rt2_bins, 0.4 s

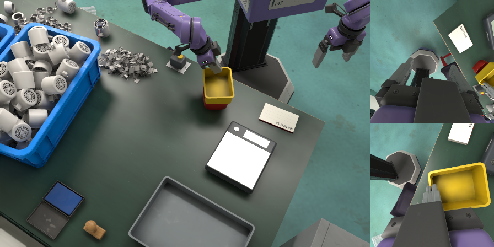R 357 -377 106, 10 46 -88, 98 -22 0, 3. L 493 -55 222, 0 0 -100, 0 -100 0, 94. Camera 1051 -689 1030, -48 14 -87, 25 97 2

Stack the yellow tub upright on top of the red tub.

0 128 128 117 128 128 128 255 128 128 128 128 128 128 0
